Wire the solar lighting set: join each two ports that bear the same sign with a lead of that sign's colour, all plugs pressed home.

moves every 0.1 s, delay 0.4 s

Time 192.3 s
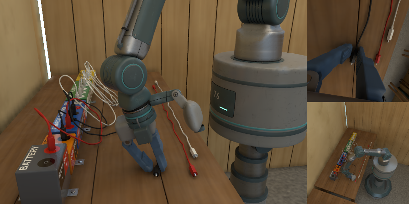C519 R504597394531594514595470492017e523457421

hold
R500499501
R500489501501499503500
R499473501505494507500
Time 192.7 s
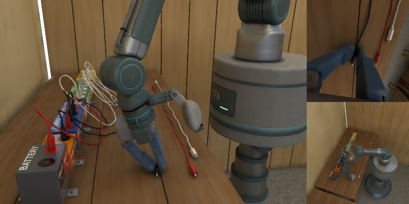C519 R504597394531594514595469492011e522458421

R497459501509488511500
R491450498513482515500
R484446496516478518500
R478445493518477521500
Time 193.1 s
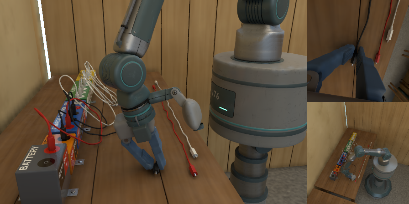C519 R504594394529594515596472493011e523456421

R474447490518477522500
R471449487518477522500
R468451485518478523500
R465453483518478523500
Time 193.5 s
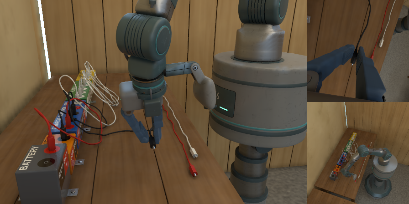C519 R499574393502593536599492515011e536444419

R462456481518478523500
R459460478517478523500
R457465476517478524500
R454472475517478524500
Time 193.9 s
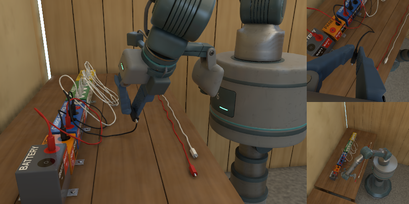C519 R487554387461577550588514546011e547440415

R452482475518478524500
R452499477518478524500
R455517480519478523500
R465534486519477523500
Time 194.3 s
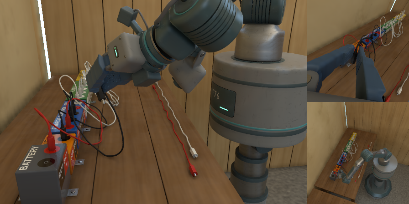C519 R470539378426547548563524574011e551443410

R477545491518478522500
R489545495515481518500
R496537498511486513500
R500521500506492507500
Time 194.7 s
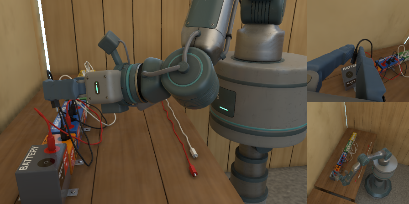C519 R451540368405511529531517594011e545458403

R500508501502497503500
hold
R500500501500500500500
R501501501
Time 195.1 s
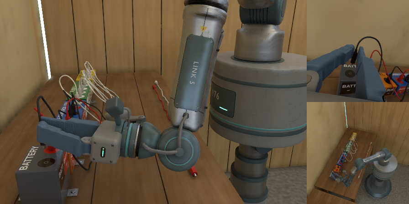C519 R447556365401485505505503600011e536481399

R501503502
R501509502501500500500
R500513502502500500500
R500514501
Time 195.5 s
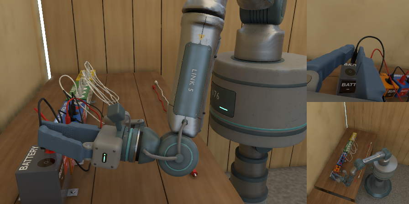C519 R446557365401484504504502600011e534484399

R501511501
R501509501
R501509501
R501510502500500499500
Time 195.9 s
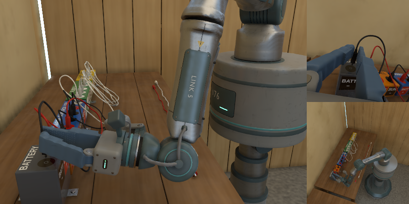C519 R446561365401484504504501600011e534486398

R502512503500500498500
R502514503500500497500
R502516503
R502513502501500497500
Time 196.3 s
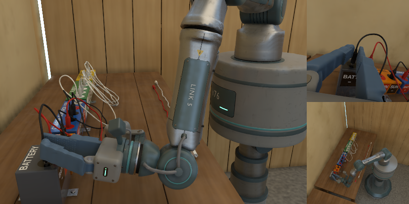C519 R446564365401483504504501600011e534490398

hold
hold
R502508502502500498500
R501505501502500499510
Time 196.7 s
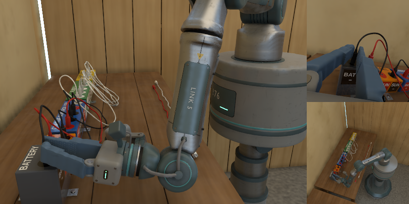C519 R446565365401484504504502600011e534492398

R501504501501500499509
hold
hold
R504499501
R514497501500500496500
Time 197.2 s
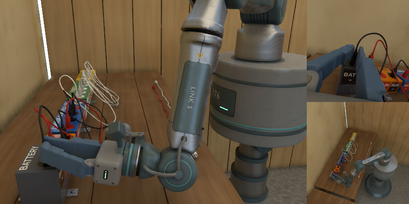C519 R446565365401484504504501600011e534492398

R525496502499501491497
R534495503495506487500
R538497504491513484500
R541496505487519480500
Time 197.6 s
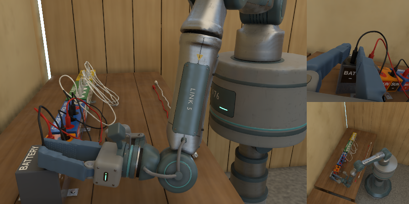C519 R447566365401485504504500600020e534492398

R545495507485522477500
R547493509484523476500
R547493510484523476500
R546493512484523475500
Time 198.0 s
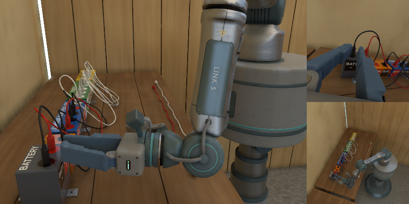C519 R459565366401501512512505599017e543480395

R546494513484523475500
R546496515484523475500
R546500517484523475500
R546505518484523475500
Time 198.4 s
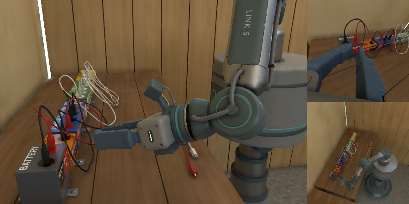C519 R477562369414536537545516588017e554462396

R545510518484523475500
R542518518484523475500
R538525517485523475500
R533533514485523475500
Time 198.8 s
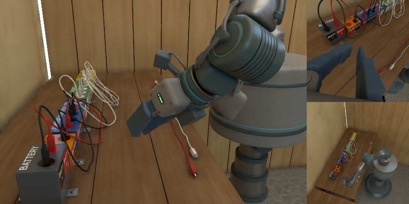C519 R495560375446569548574512566017e556447404

R527538510485523476500
R519537507487520480500
R511531503489516485500
R505518501493509491500
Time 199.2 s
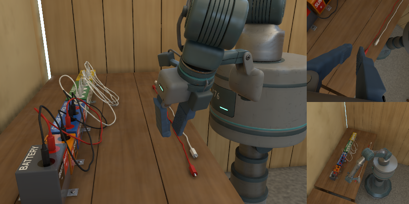C519 R512567382488590541592495539017e551440413

R502507501
R501501501
hold
R501502503
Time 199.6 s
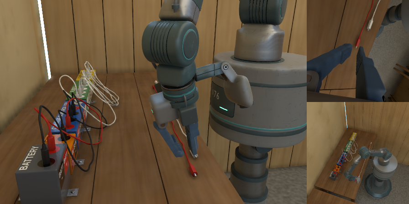C519 R521581385523594523595473515017e540444416

R505511515500501500500
R510521527
R511526528
R508525520
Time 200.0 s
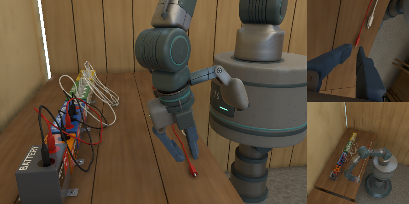C519 R521582385527594520595471513017e538445416

R504521510
R501517504
R499513501
R499510501500500500483
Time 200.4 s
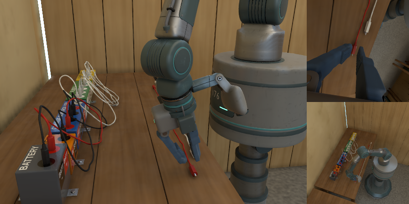C519 R524589393527594520595470512017e536447416

R499507501
R498507501
hold
hold
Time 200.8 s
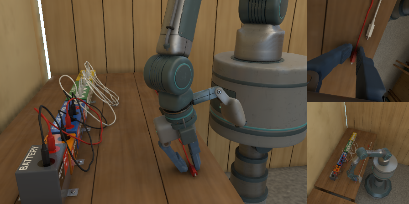C519 R525596395527594520595470512017e534451414

hold
hold
R499499501
R499489501501500503500
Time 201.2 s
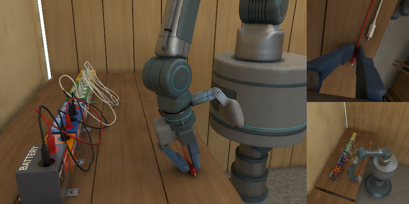C519 R525597395528594520594469513011e533452414

R497472503504494507500
R492458504506488513500
R482450504509482519500
R471447504512478522500
R461448505514477524500
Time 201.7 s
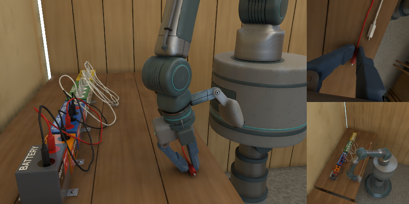C519 R524595395527594520595471512011e534451415

R455452505514477526500
R451456505513477527500
R448459504513477527500
R445462504513477527500
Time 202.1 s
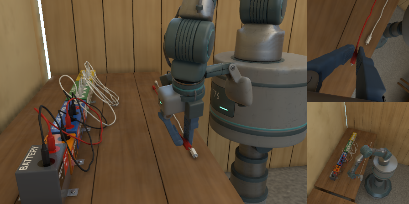C519 R517577396499594533594490532011e547437418

R443465503514477527500
R441469503513477527500
R440473502513478527500
R438480502513477527500
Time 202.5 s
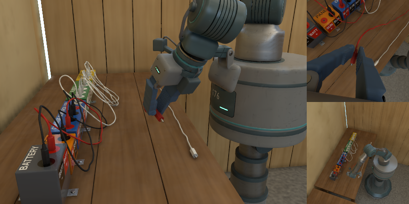C519 R498559397455579541578513561011e554431420

R438489501514477527500
R440503499513476526500
R446518498512476526500
R458535497512475526500
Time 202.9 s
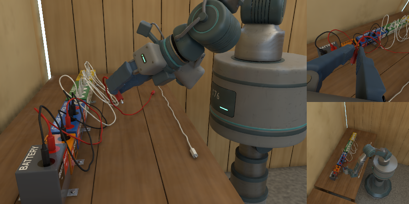C519 R474546398419550532548523584011e551433419

R472547496512475525500
R487547496509479520500
R496539498506485515500
R500522500503491509500
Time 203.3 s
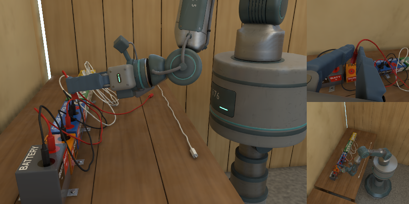C519 R450546397401514508511517598011e534449416

R501509502
hold
hold
R501508501
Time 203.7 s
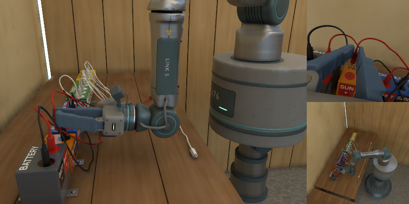C519 R442563394403486480479503598011e515479416

R501515502
R501516502
R500512502
R501510501
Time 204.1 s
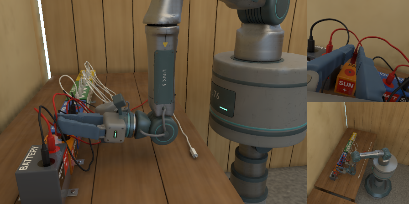C519 R442565394404484476476502597011e513483417

R501509501
R501509502500500499500
R502512503501500498500
R502513503501500497500
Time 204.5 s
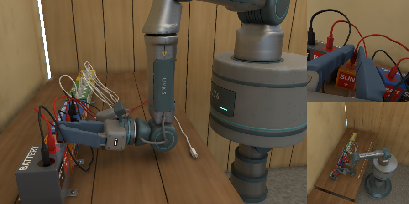C519 R442571395404484476476502597011e513488416

R502513503502500496500
R502512503
R502512503
hold
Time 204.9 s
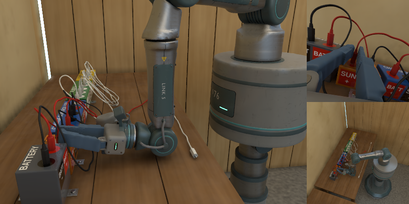C519 R442573395404483476476502597011e512491416

hold
R502508502501500499500
R501505501501501500510
R501504501501501500509
hold
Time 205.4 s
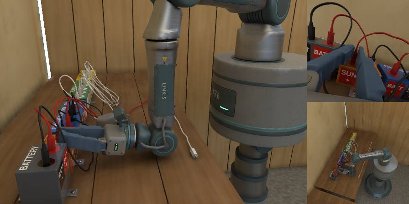C519 R442574394404484476476502597011e512491416

hold
R504498502
R513497505501499496500
R523497508501501492497
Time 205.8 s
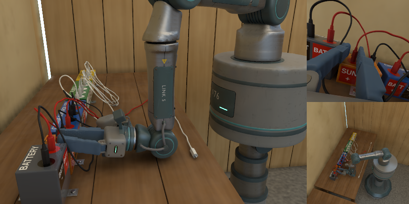C519 R442575394404484477477501597021e513492416

R530495513497509489500
R533495518493517489500
R534494525489524489500
R534493533486529489500
